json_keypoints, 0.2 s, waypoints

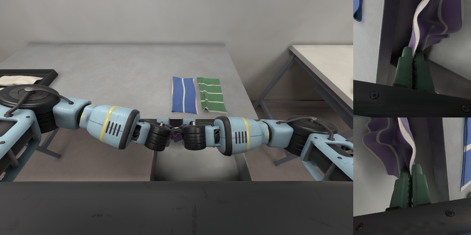R 474 -43 792, 58 7 -81, 81 0 58, 4. L 476 45 793, 59 -7 -80, -81 0 -59, 3. Base. Head 0 55. Camera 183 0 1308, 57 0 -82, 0 -100 0
{"right": {"points": [404.2, -50.6, 889.0, 464.3, -42.6, 784.8, 483.5, -42.5, 798.6]}, "left": {"points": [405.0, 53.2, 889.8, 466.4, 45.4, 786.4, 485.2, 45.3, 800.2]}, "base": [0.0, 0.0, 0.000], "head": [-0.001, 0.960]}

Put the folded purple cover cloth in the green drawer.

{"right": {"points": [399.1, -50.6, 876.7, 468.4, -42.5, 778.6, 483.9, -42.5, 791.6]}, "left": {"points": [399.9, 54.2, 877.4, 470.5, 46.4, 780.2, 485.7, 46.3, 793.2]}, "base": [0.0, 0.1, 0.000], "head": [0.000, 0.959]}
